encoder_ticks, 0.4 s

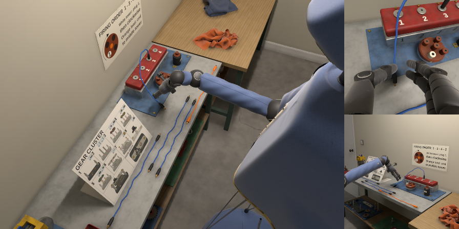R joints 17 15 -26 98 -24 -77 138, 844 -115 887, 54 -2 -84, 4 -100 5, 22, tips 0 -23 176, 15 21 178, -15 21 178. Torso joints 922. Base. Camera 3 592 2148, 43 -41 -80, -69 -72 -1
2244,2218,1755,3160,1779,1173,3623,22,0,-23,176,15,21,178,-15,21,178,922,0,0,2048

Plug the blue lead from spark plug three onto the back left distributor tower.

2208,2048,1954,3142,1628,1035,3509,22,0,-23,176,15,22,178,-15,21,179,922,0,0,2048
